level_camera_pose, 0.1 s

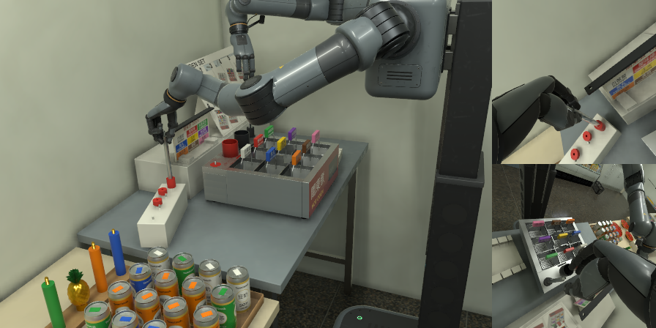R -14 380 1634, -3 97 22, 15 22 -96, 28, tips 17 25 124, 25 69 125, 6 69 125, -13 40 66. L -269 498 1347, 0 100 -1, 90 0 -43, 4, tips 17 -37 123, 25 -59 125, 6 -56 124, -13 -40 64. Base. Camera 741, -2 40 91, 100 5 0
R496595659497597522515522404028t500500500i500500500m500500500r500500500 L433624587500600499590500457004t500500500i500500500m500500500r500500500 B500500500

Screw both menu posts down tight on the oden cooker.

R496599659497597522515522404028 L434618587500600499590500457000t503475489i499513494m500512494r500500497
